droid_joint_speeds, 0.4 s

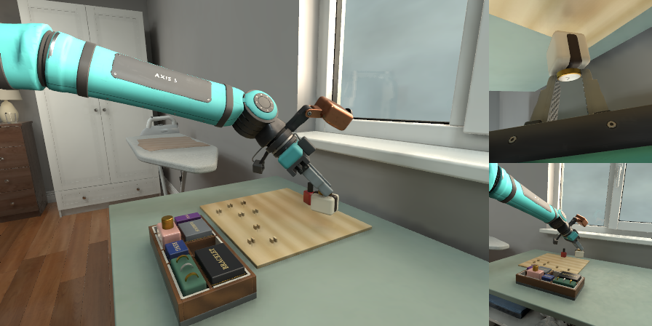R joints -8 21 84 -37 42 55, 995 44 109, 62 -31 -72, 45 90 0, 29. Camera 685 -451 297, 24 94 -23, 97 -26 -3

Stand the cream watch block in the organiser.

[0.16, -0.34, 0.39, 0.86, -0.40, -1.33, 0.82]
